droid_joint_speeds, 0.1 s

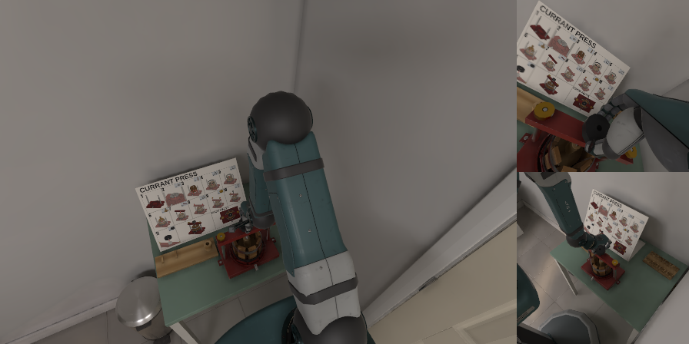R joints 3 40 136 -32 9, 488 -4 225, 1 10 -100, 98 -19 -1, 45, tips 16 16 124, 24 76 125, 6 77 125. Torso joints 842. Base. Camera 15 143 1014, 64 -26 -72, -38 -93 0

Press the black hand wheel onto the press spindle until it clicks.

[0.00, 0.02, -0.02, 0.01, 0.00, 0.68, 0.000, 0.000, 0.000, 0.000, 0.000, 0.000, 0.000, 0.000, 0.000, 0.000, 0.000, 0.000, 0.00]
